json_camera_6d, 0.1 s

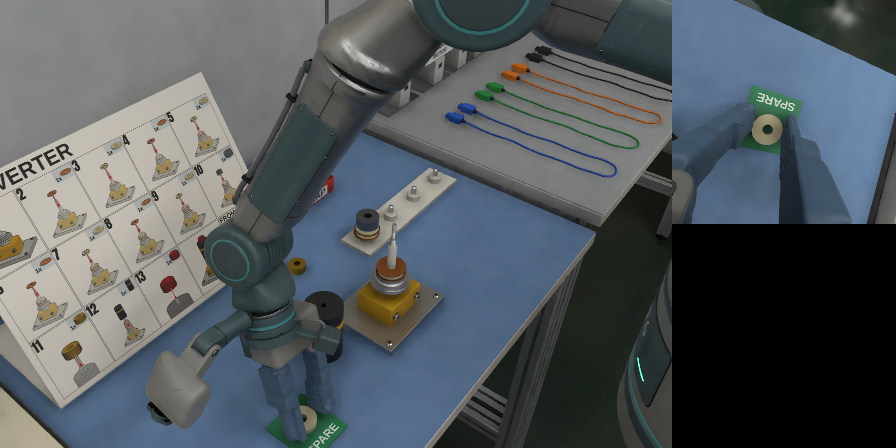R -48 249 842, 19 91 37, -62 40 -67, 36. Base. Camera 748, 1 -77 -64
{"arm": {"position": [-0.048, 0.249, 0.842], "rotation": [0.760, 0.098, -0.642, -0.621, 0.400, -0.674], "gripper": 0.036}, "base": [0.000, 0.000, 0.000]}

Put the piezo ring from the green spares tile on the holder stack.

{"arm": {"position": [-0.048, 0.246, 0.837], "rotation": [0.762, 0.096, -0.640, -0.620, 0.393, -0.679], "gripper": 0.028}, "base": [0.000, 0.000, 0.000]}
